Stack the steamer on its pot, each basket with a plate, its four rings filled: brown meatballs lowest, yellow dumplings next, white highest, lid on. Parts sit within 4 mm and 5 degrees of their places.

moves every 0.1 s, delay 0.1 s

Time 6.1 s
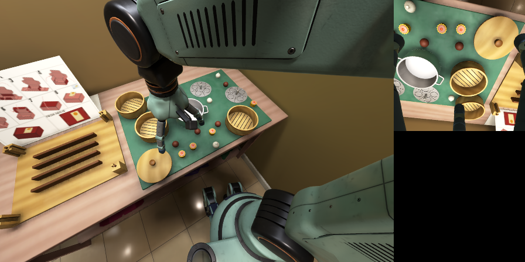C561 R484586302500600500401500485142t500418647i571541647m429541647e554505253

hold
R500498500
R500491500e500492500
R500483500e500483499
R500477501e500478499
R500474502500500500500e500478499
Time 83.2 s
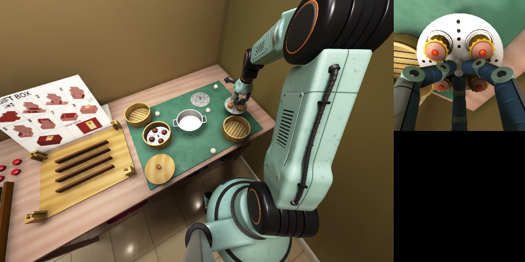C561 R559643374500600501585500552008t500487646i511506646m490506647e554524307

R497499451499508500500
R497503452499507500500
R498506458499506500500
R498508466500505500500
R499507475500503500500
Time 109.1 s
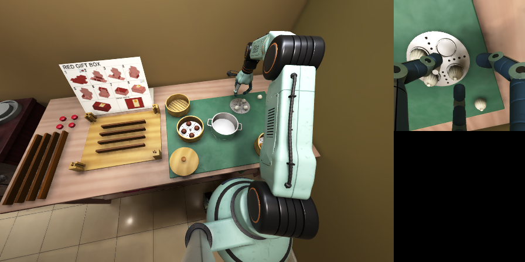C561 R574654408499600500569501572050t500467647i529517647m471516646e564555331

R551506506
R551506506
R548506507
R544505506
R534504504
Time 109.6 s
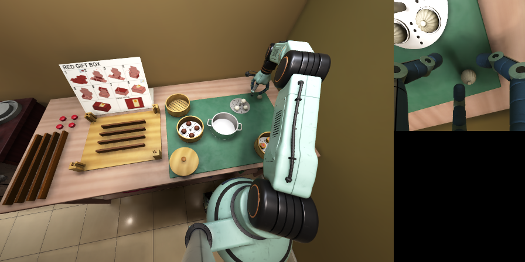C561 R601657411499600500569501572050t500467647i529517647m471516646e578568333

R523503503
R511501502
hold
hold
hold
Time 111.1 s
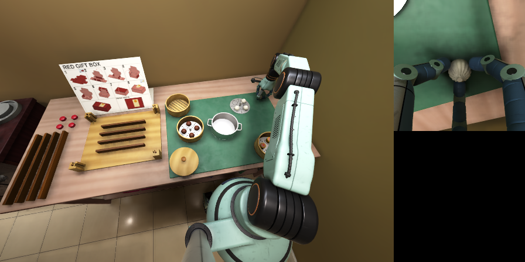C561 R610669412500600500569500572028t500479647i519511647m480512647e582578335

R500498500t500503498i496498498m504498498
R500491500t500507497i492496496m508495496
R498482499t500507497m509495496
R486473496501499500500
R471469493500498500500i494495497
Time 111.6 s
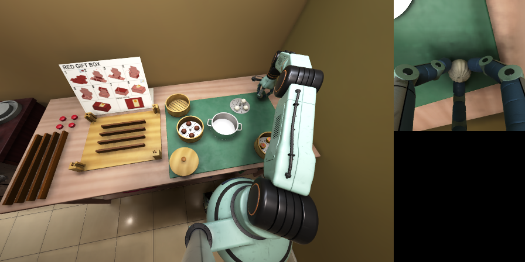C561 R609664412500600500569500572026t500480647i518511647m481511646e580571334

R459473490500498499500i493495496
R452482489500498500500t500507497i492494496m510495496
R449492488499497500500t500506498i493496497m508496497
R448502487499497500500
R450510488
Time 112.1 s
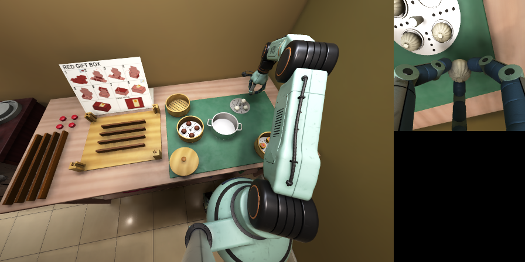C561 R587654407500600501566499575025t500480647i518510646m481511646e569554330

R454514489500498501500
R466513492
R478510495
R490506497
hold
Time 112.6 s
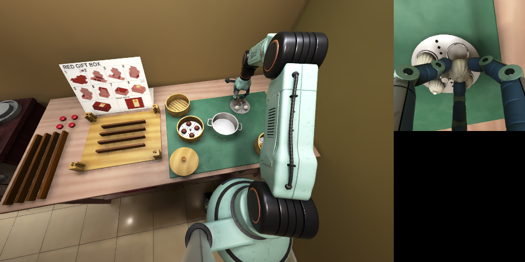C561 R566660402500600501564500577026t500480647i518510646m481511646e558550329

R500500500
hold
R500501500
R501509500
R501517500
R501518500
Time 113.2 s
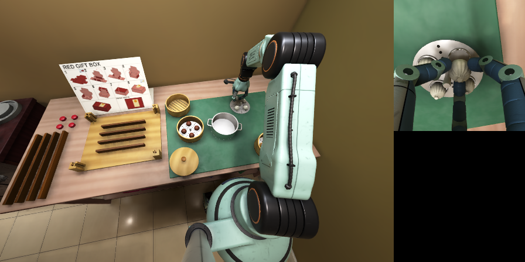C561 R565663401500600500564500577026t500480647i518510646m481511646e559552330

R500515500
R500508500
hold
hold
R500501500t500505498i495497498m506496498
R500502500t500502499i498499499m502499499
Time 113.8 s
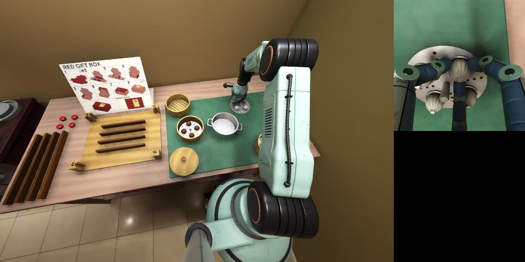C561 R565668401500600500564500577026t500480647i518510646m481511646e559554331

Rt500499500i501501500m499501500
R500501500t500497500i503502500m497502500
R500496500t500495500i504502500m495503501
R501490499500499500500t500494500i504503500m494503501
R502481498500496500500t500496500i503502500m498501500
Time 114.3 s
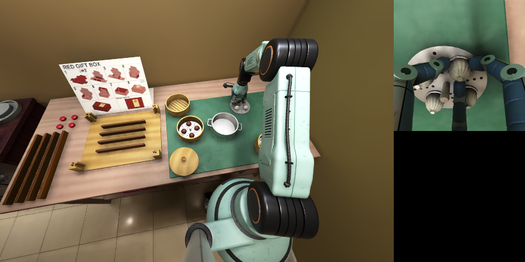C561 R565667401500600500564500577034t500476647i521512647m478513647e559553331

R504475497500493500500i501501500
R510478492500490500500
R516485487500487500500
R516491486499489500500
R513496489499493500500
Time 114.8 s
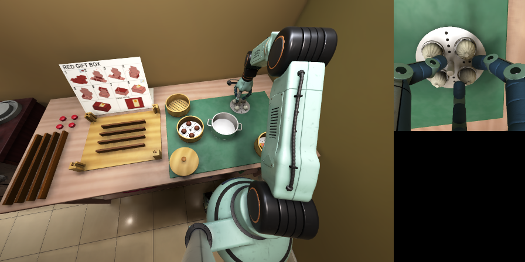C561 R571657397500600501550499587038t500473647i523514647m476514646e561545325

R507499494
hold
hold
hold
R500503500t500506500i496497500m504498500
R500508500
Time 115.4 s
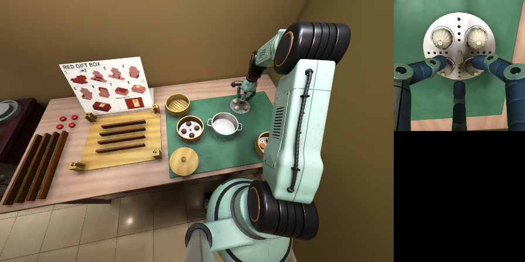C561 R573656395500600500546500589038t500473647i523514647m476514646e562544325

R500512500500499500500t500506500i496497500m504498500
R500514500500497500500t500506500i495497500m504498500
R500512500t500506500i495498500m504498500
R500509500t500506500i495497500m504497500
R500507500500499500500t500506500i495497500m504497500
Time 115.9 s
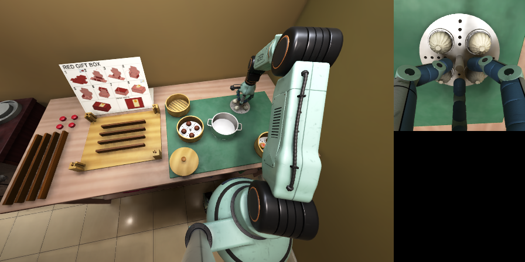C561 R573663395500600500544500590021t500483647i516510647m482510647e563547327

R500507500t500506500i495497500m504497500
Rt500506500i495497500m504498500
Rt500500499i495497500m504498500
Ri499500499m505498500
Rt500505498i495497497m505497498
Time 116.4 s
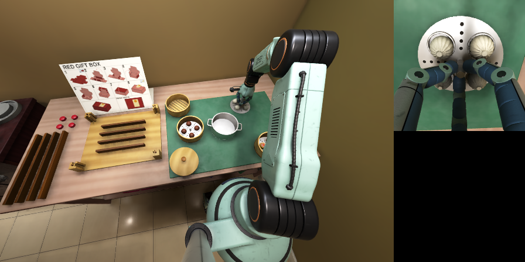C561 R573665395500600500543500590011t500488647i511507648m487507647e563548328

Rt500510496i491495494m508496495
Ri489494494m508495494
R500499500
R500493500m509495495
R499486500
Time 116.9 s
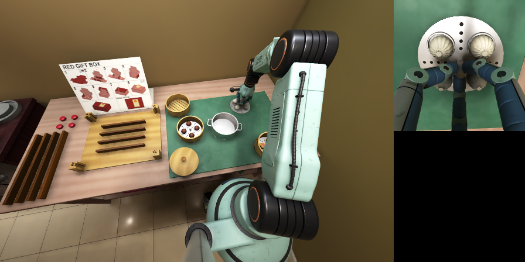C561 R573664395500600500543500590008t500490646i511507647m488507646e563548327

R492479500501502500500
R481473499500505500500
R468473498500507500500t500509496i488493494m510494495
R458476498500508500500t500510495i487493492m512494493
R452479498499509500500i486492492m512493493
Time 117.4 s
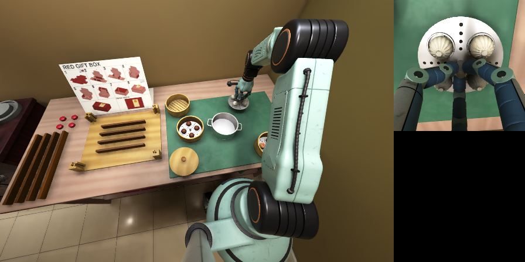C561 R565654394500600501549500587008t500490646i511507647m488507646e558541323

R450482497499510500500t500510495
R451486497500511500500
R450488497500511500500i487493492
R449490497500511501500
R449491498500511501500
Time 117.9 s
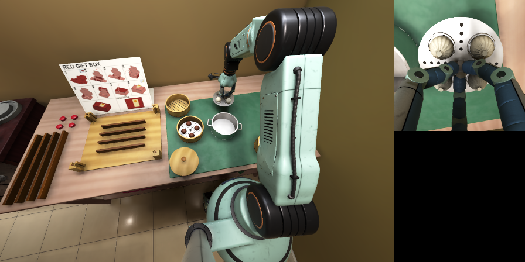C561 R535644393501600500567500575008t500491646i511507647m488507646e542536319

R450492498500511500500
R449493497500511500500
R449495497500511501500
R449496498500511501500m512494494
R448498498500511500500
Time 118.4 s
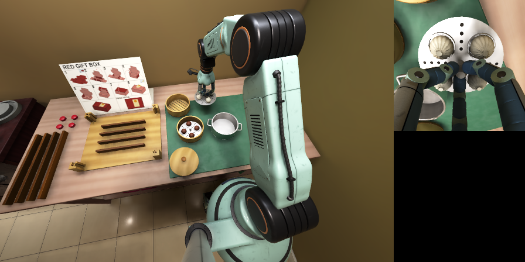C561 R507640391500600500581500559008t500491646i511507647m488507646e530539318

R448499497500511500500
R448502497500511501500
R450505497500510501500
R456508498500508500500
R464510498500506500500
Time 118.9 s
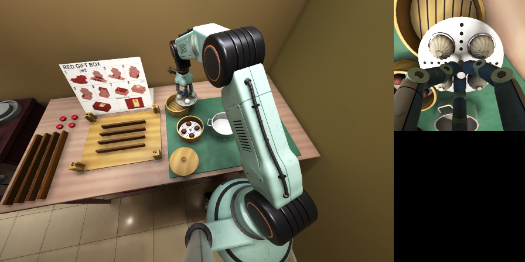C561 R479642390500600500591500542008t500491646i511507647m488508646e516548319

R476511499500504501500
R487511499
R495506500501501500500
hold
Rt500510495i486494493m513495494
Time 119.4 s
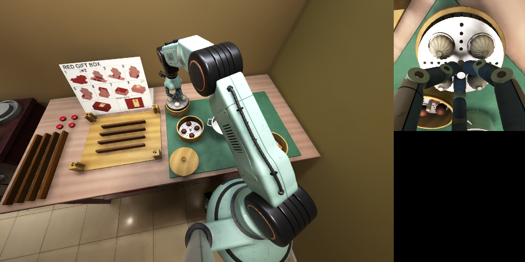C561 R470647390500600500593500536008t500491646i511507647m488508646e511552320

hold
R501501500
R500509500500500501500
R500519499500501501500
R500527499
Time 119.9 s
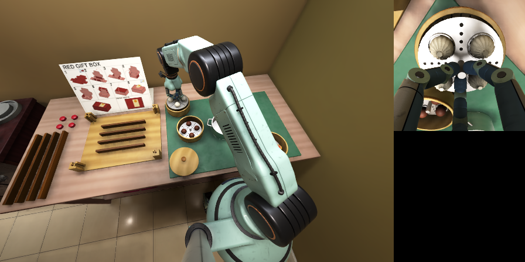C561 R470649390499600500593500536008t500492646i511508647m488509647e511554321

R500530500500501500500
R500525500
R500516500
hold
R501501500
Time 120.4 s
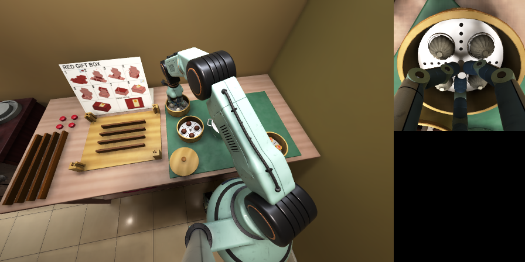C561 R470662389500600500594500535008t500492646i511508647m488509647e510559323

hold
hold
R500501500t500507496i489495494m510495495
Rt500502499i496498499m503498499
R500501500t500499500i501501500m499501500
R500500500t500497500i503502500m497502500
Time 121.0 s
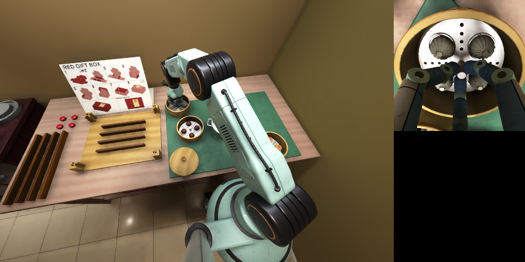C561 R470662390499600500594500535010t500491646i511509648m487509647e510559324

R500496499t500496500i504502500m496502500
R500488499m497502500
R500478500t500496500i501500500m500500499
R500471500t500497500m502498500
R500474500t500497500i500498499
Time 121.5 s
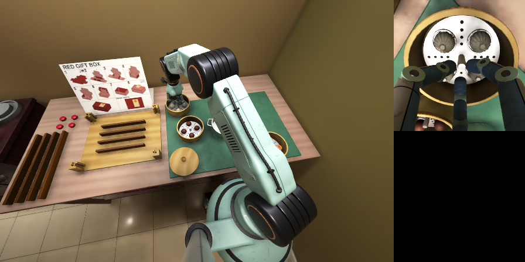C561 R470653389499600500594500535018t500485646i515510647m485510647e511555322

R499480501m501498500
R500490500
R500497500
hold
hold
Rt500499500m499500500
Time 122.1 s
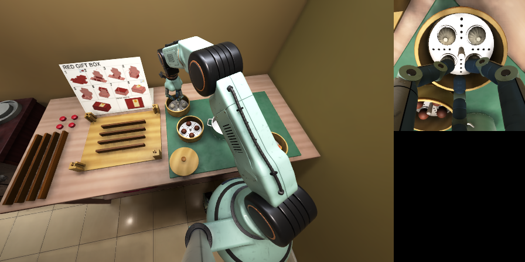C561 R470648389499600500594500535017t500484646i515508647m486508647e512553320

Rt500486504i512507504m488507504
Rt500455505i540523505m460523505
Rt500428493i561535495m437536494
Rt500428481i561535485m438535484
Rt500450476i548528476m452527476
hold
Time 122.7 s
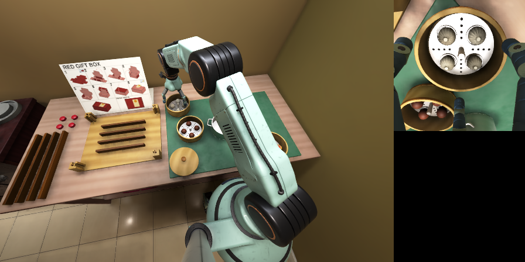C561 R470648389499600500594500535142t500406639i577544644m422544643e512553320

Rt500491492
Rm496503496
Rt500494494
Ri500500499
R500500499t500506504i494496504m506496504
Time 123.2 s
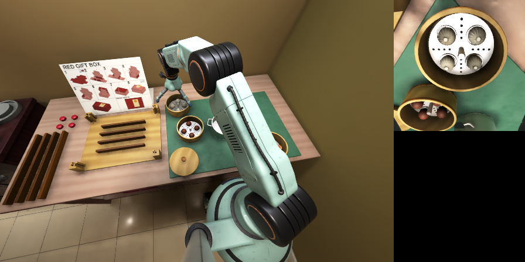C561 R470648389499600500594500535142t500391628i596555629m404555629e512553321

R503500493t500512509i488493508m512493508
R507500485t500511509i489493508
R513501474t500510508i491495507m509495507
R518502465t500502501i496498502m503498501
R520502459t500503502i497498503m503498503
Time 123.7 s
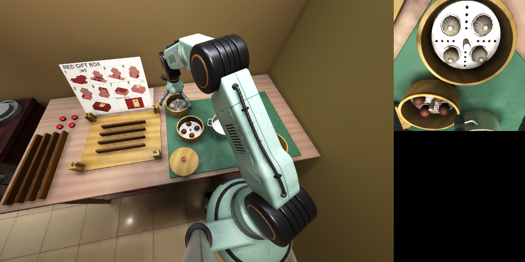C561 R474649381499600500594500535142t500405638i583548638m417548638e515542315

R521502456i497498502m503498502
R522502455t500505503i492496505m508496505
R522502455499501499500t500499500i499500501m501500501
R520502458t500502502i495497503m505498503
R519502462t500498499i503501499m497501499
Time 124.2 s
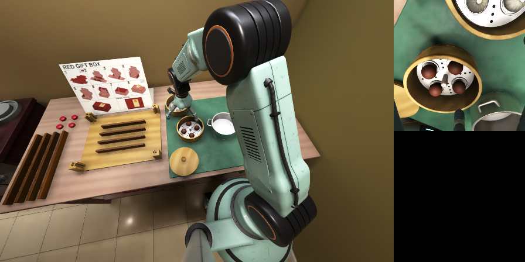C561 R485650359499600501594500535142t500407640i577545642m422545641e520529305

R515502470t500501501i503501499m498501499
R510501481
R504501491
hold
R500500500
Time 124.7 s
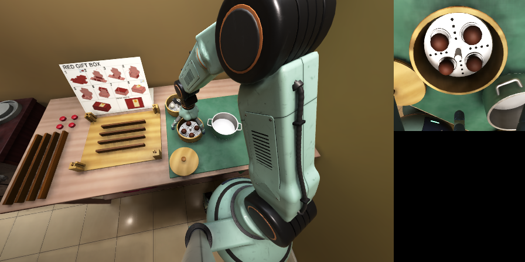C561 R491651346500600500594500534142t500407640i580546641m420546640e523523298

hold
R500501500t500506503i493496504m505497503
R500505500
R500508500t500505503
R500512500i496498503m503499502
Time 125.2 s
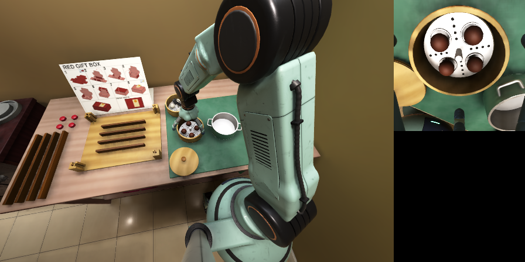C561 R491653346500600500594500534142t500413643i575543644m424544643e523524299

R500515499t500501501i497498502m502499502
R500514500t500502502i496498502m502499502
R500511500t500503502i495497501m503498502
R500509500t500505502m504497502
R501508499t500505502i499500501m504497502
